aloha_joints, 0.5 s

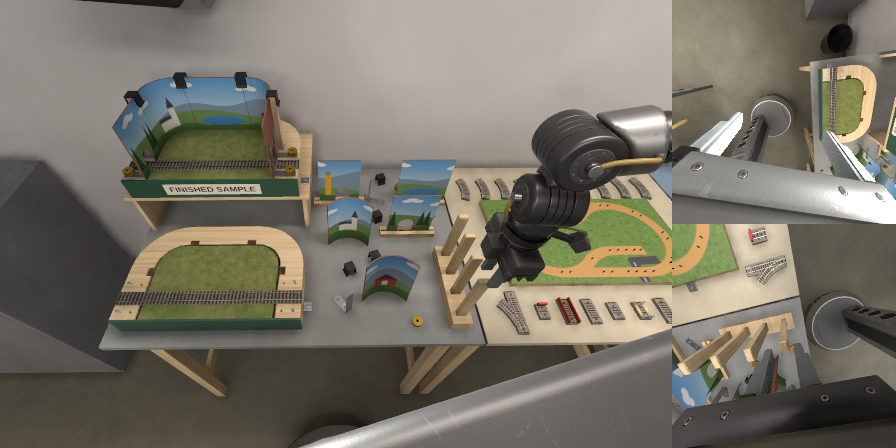R joints 101 64 -121 136 -72 -11 83, 340 -384 222, 0 0 -100, -97 25 0, 28. L joints 164 58 -135 135 -84 40 -151, 330 400 498, 0 -1 -100, 82 -57 0, 110. Torso joints 926. Base. Head -15 52. Camera 123 -19 765, 60 -16 -79, -26 -97 0
[2.870, 1.016, -2.356, 2.356, -1.460, 0.693, -2.631, 1.00, 1.768, 1.116, -2.109, 2.373, -1.256, -0.195, 1.457, 0.25, 0.926, 0.000, 0.000, 0.000, -0.262, 0.907]

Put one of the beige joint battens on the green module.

[2.871, 1.016, -2.355, 2.357, -1.459, 0.693, -2.630, 1.00, 1.660, 1.098, -2.120, 2.313, -1.188, -0.279, 1.404, 0.25, 0.926, 0.000, 0.000, 0.000, -0.262, 0.907]
